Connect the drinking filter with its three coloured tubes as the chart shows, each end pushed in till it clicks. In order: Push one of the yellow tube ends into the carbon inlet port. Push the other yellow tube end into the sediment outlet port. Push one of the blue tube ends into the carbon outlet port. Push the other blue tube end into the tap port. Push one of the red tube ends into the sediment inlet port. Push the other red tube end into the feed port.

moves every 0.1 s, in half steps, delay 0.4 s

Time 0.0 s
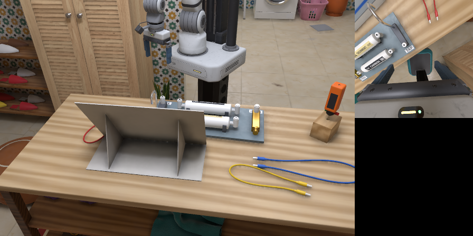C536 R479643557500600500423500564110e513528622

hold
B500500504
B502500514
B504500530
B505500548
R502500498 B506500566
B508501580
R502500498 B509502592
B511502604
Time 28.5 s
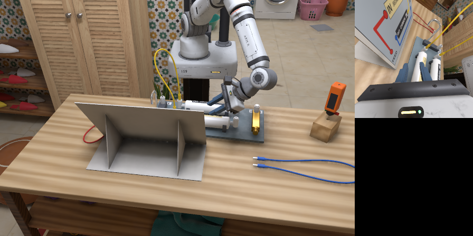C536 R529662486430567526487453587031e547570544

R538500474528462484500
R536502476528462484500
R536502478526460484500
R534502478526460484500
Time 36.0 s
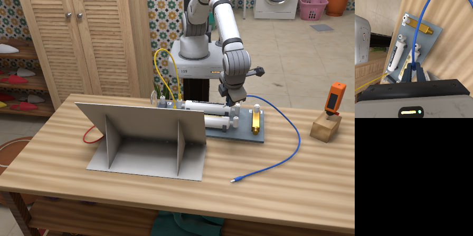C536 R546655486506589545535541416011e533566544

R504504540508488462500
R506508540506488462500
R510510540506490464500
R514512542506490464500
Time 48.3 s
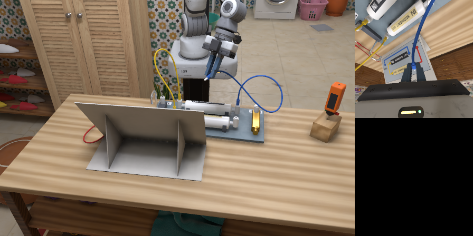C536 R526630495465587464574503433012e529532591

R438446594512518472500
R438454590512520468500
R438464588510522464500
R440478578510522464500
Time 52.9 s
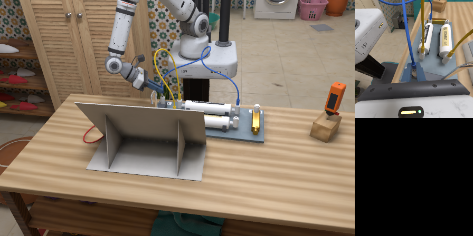C536 R482674543580560507509500400012e469559571

R500520500
R500522500
hold
R500512500
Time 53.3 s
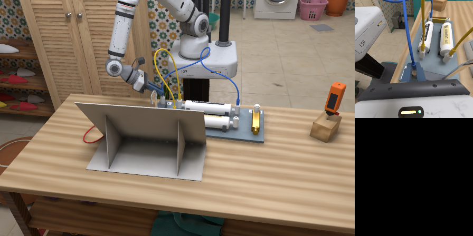C536 R482676543580559507509500400012e468561570

hold
hold
R500504500
R500498500
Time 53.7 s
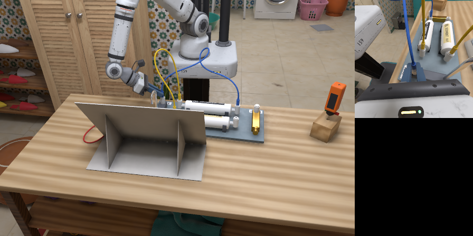C536 R482678543581559507509500400012e466562569

hold
R500496500500500502500
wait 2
R500500500
hold
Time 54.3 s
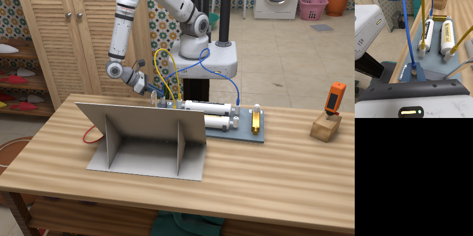C536 R482678543580560508509500400012e467562569

hold
hold
R500500500500500500519
hold
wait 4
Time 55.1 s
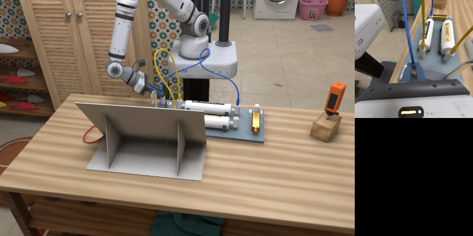C536 R482678543580560508509500400012e467562569

R492496500498502502500
R472486496496506504500
R448478494496510508500
R428472492502516514500
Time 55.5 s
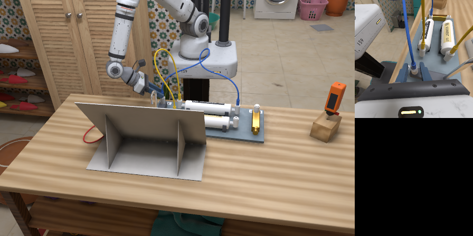C536 R482678543580560508509500400031e467562569

R424474492510520516500
R432480496520522516500
R444486498526522516500
R454490498530522514500
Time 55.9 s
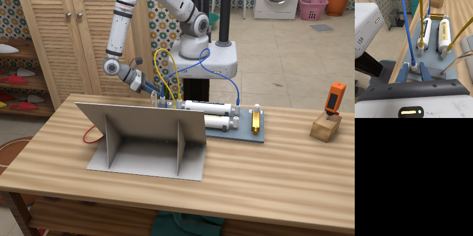C536 R477676542578562503506499400031e466560572

R458490500530524514500
R460494500532524514500
R462494500530524514500
R466496502530524514500
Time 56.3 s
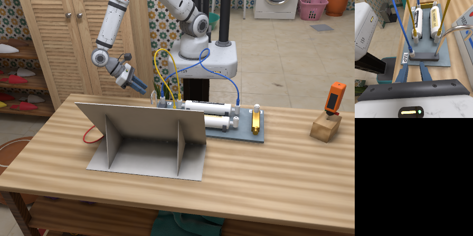C536 R463672541571570500490510401031e466557577

R468496502530524514500
R468498502530524514500
R470498502530524514500
R472500504528524514500
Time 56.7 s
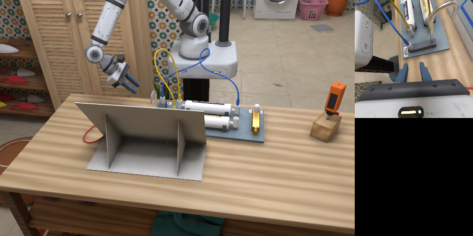C536 R455670541564576505472529409031e466557577

R474500502528524514500
R474502502528524516500
R474502502528524516500
R476502504528526516500
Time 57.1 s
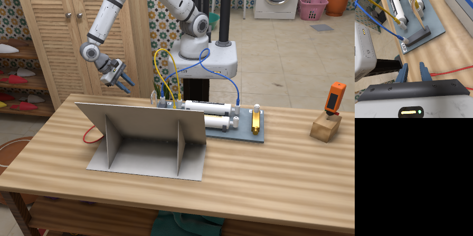C536 R448670542558581511454544423031e466557577

R478502504526526516500
R478504502526526518500
R478506502526526518500
R478506502526526518500
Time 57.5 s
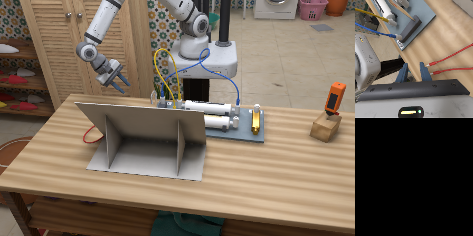C536 R443670542552584518437551442031e465558576

R480508504526526518500
R482508504524526520500
R482508504524526520500
R482510504524524520500
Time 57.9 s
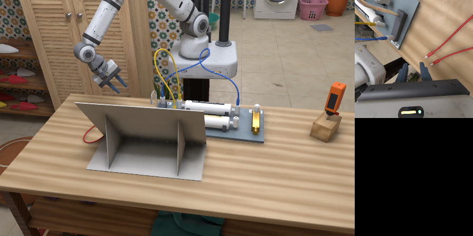C536 R438671543546586524422552465031e465560574

R482512504524524520500
R484514504524526520500
R486514504524526522500
R486516504522526522500
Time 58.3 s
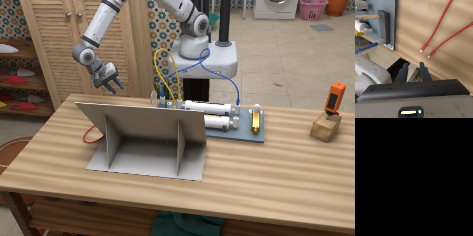C536 R434672544540586531411545489031e464562572

R486518504522524522500
R486520504522524524500
R490524504522524522500
R492522502518520520500
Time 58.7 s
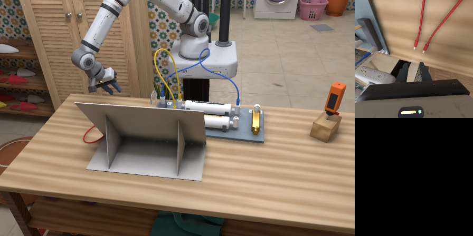C536 R431675545534585540406531513031e463565569

R494522504516516516500
R496522504512512512500
R498520502508508508500
R498516500504504504500
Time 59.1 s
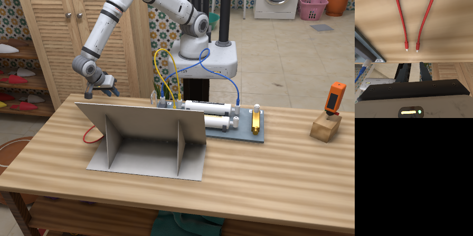C536 R428679545528584547406513533031e462569566

R500508500502502502500
R500504500
hold
hold
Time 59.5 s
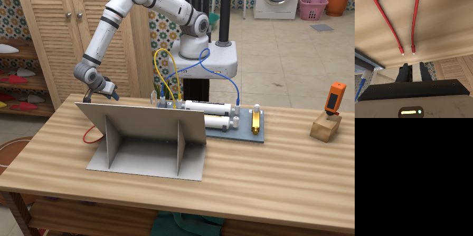C536 R427683546525581552409501542031e461573563

hold
R498520500500498502500
R498540500500496502500
R500554500
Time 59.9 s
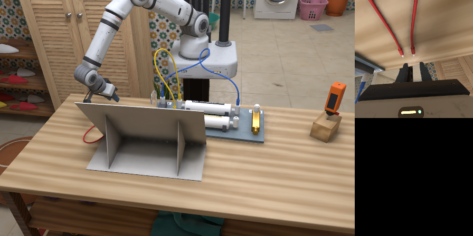C536 R427685546525581553410500543031e461574562

R500552500502498500500
R502542502
R502532500502500498500
R500518500502500498500
R500510500
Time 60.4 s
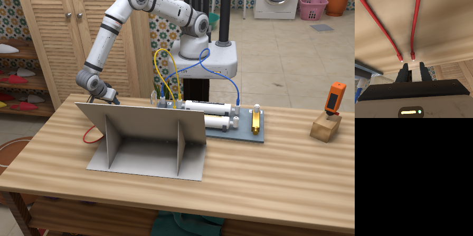C536 R427691546523581554409499541031e460578560

hold
hold
R500502500500500500470
hold
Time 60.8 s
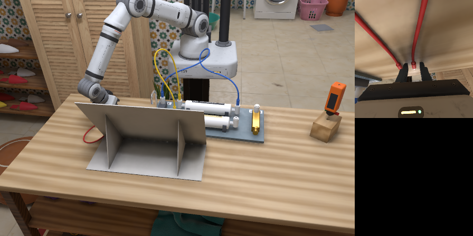C536 R427698546524580555409500541031e458584558

hold
R500502502
hold
hold
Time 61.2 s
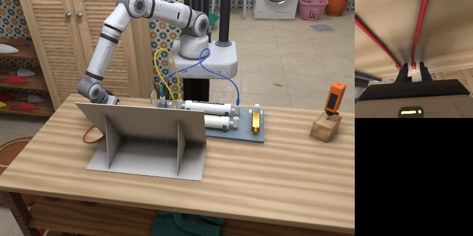C536 R427699546524580555409499541028e458584558

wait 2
R504476498498498502500
R510448492494496504500
R514408484490494508500
R520386478488494510500
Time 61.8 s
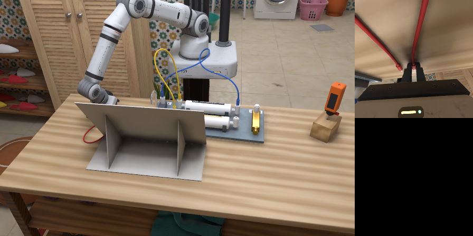C536 R427699546524580555409499541011e458584558

R524374474488492512500
R532374472486492512500
R536376470486492514500
R542378468486492514500
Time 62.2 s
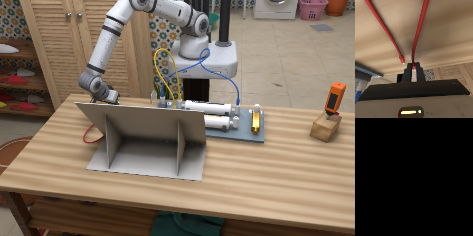C536 R428689544520582553408498538011e462575560

R546382466486492518500
R550386464484494520500
R558390462484500522500
R564394458482502524500
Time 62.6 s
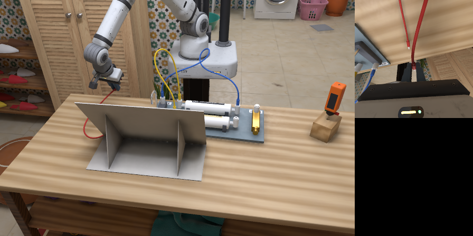C536 R434664538509589545406493534011e476556568

R572400456482504524500
R578404454480506524500
R582410454478506524500
R588416452476506522500
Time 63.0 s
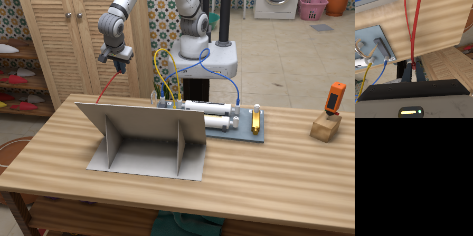C536 R444640531495593536407483531011e492542578

R594422450476508520500
R598428448476508518500
R604438448474510516500
R608446448472510514500
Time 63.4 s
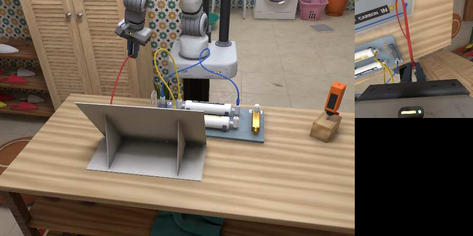C536 R460621521479595523412471538011e507534588

R612454448472512512500
R614460448472514510500
R618470448472516508500
R622480450472516508500
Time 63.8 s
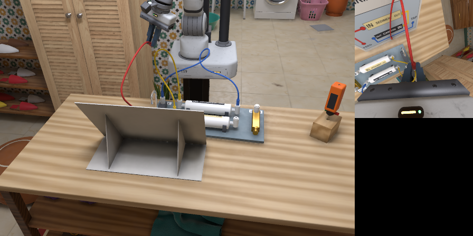C536 R479606511466594508419467548011e516531595

R624490450472518506500
R624498452470520504500
R622510454470522502500
R622520458470524500500
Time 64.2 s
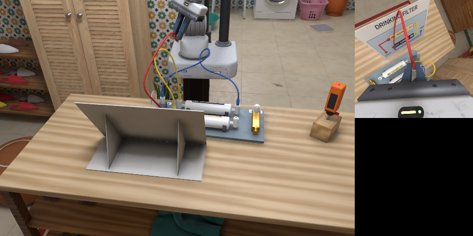C536 R502598500459591494427471562011e523531595

R622532460470528500500
R618544462470530500500
R612558468470532502500
R604570476470532502500
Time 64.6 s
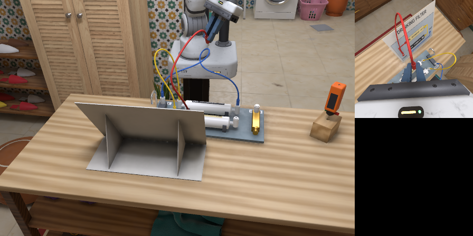C536 R527597490453587482437482576011e531533589

R592586486472532502500
R576600494472532504500
R554614506476532508500
R536620518480530510500
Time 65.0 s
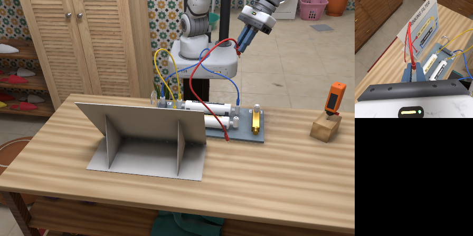C536 R551605482448581474455499589011e543539579

R512622528486526512500
R490622538494522514500
R470620546506514518500
R458612550516508520500
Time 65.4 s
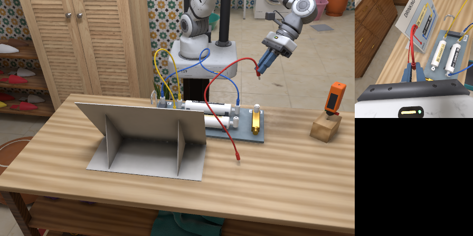C536 R567625480439574472476515596011e556549570

R452596548520506518500
R452578544520504514500
R462556536516504510500
R472540526512502508500
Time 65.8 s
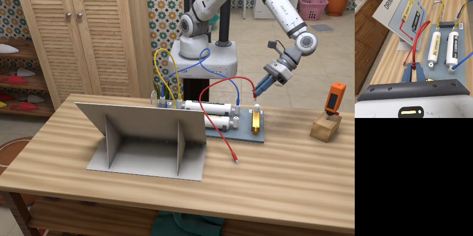C536 R567650487428566479489518598011e565559563

R484524516
R490514508504500502500
hold
hold
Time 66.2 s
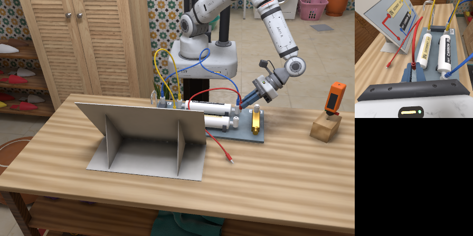C536 R558666496421560490490504599011e567566557

hold
hold
hold
hold
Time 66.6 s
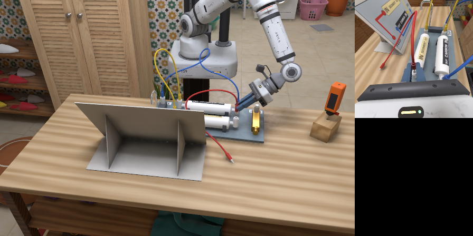C536 R556670498420559492491500600011e567568556

hold
hold
hold
hold
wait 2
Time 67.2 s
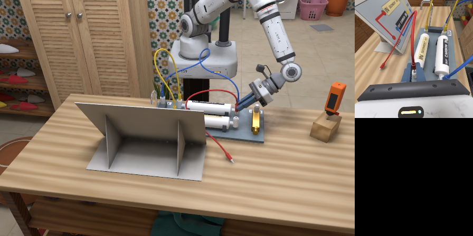C536 R556670498420559492491500600011e567568556

hold
R500504500
R500510498
R500516498
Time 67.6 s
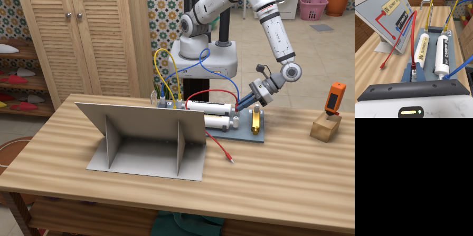C536 R556670498420559492491500600011e567568556

R500516500
R500516500
R500514500
R500514500
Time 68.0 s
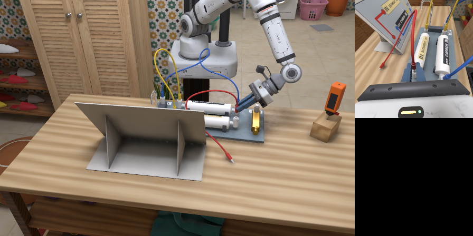C536 R556671498420559492491500600011e568569555

R500512500
R500516500
R500522500
R500524500
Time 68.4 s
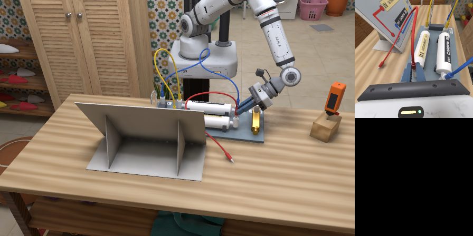C536 R556674498420559492491500600011e568571554

R498524500
R498522500
hold
hold
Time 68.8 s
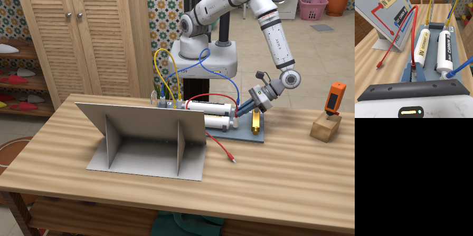C536 R556677498419558492491500600011e569572553

hold
hold
R498506500
R498500500
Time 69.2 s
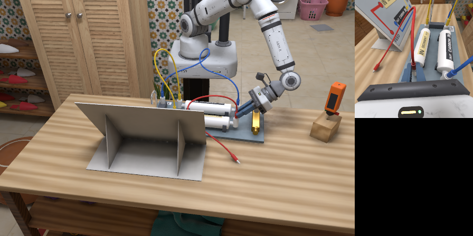C536 R556678498419558492491501600011e570574553

R498498500
hold
hold
hold
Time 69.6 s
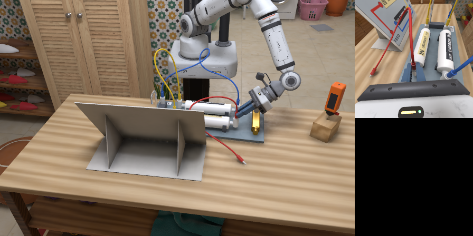C536 R556678498419558492491501600011e570574553

hold
hold
hold
hold
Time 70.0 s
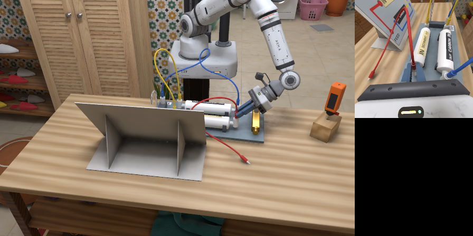C536 R556678498420559492491500600011e569573553

hold
hold
hold
hold
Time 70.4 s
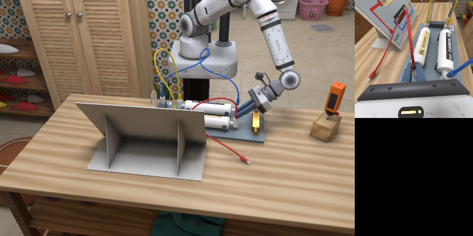C536 R556678498420559492491500600011e569573553

R500498500500500500519
hold
hold
hold
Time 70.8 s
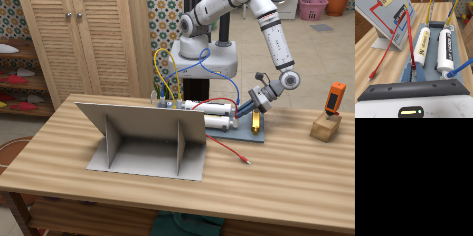C536 R556678498420559492491500600011e569573553

R500500500
hold
R506496500
R524490500498496498500
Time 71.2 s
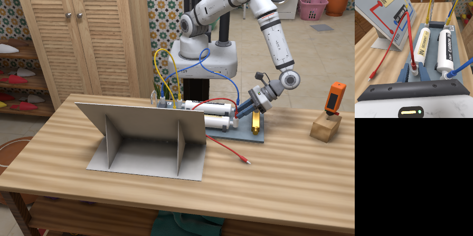C536 R556677498420559492491500600029e569573553

R544480496494494494500
R560474486490494486500
R562472476488496476500
R552478466490502470500
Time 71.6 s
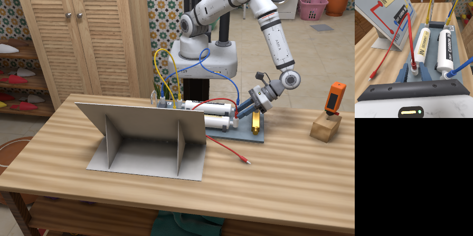C536 R557677498420559492491500600030e569573553

R536484464492506466500
R524490458492510464500
R518492456490510464500
R512496454490512464500
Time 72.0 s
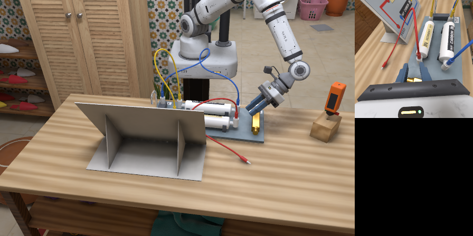C536 R567673495426566486487507599030e571569557

R508500452492512464500
R502502448492514466500
R498504448490514466500
R494508448490514468500
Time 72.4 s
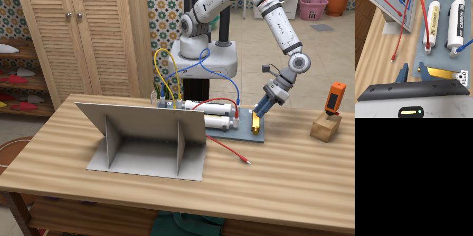C536 R573670486445582485497517599030e566566557

R490508446488514468500
R486514444488516468500
R482518444488518468500
R478524444488518468500
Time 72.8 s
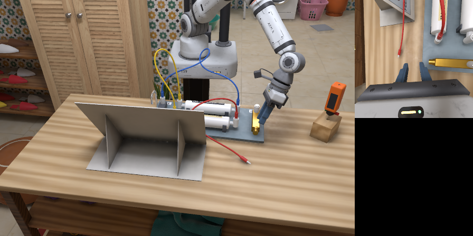C536 R573671476464592483512522597030e559565554

R476528446488518470500
R474534456490518474500
R476536468492516480500
R480534480496512486500
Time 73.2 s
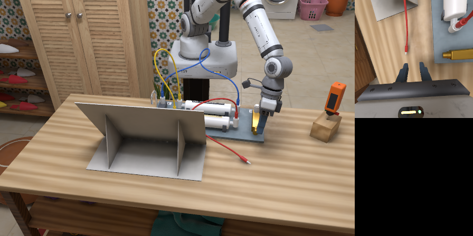C536 R570674464483596479528525593030e552566549

R484530490498506492500
R490520494
R494510500500502498500
R498504500
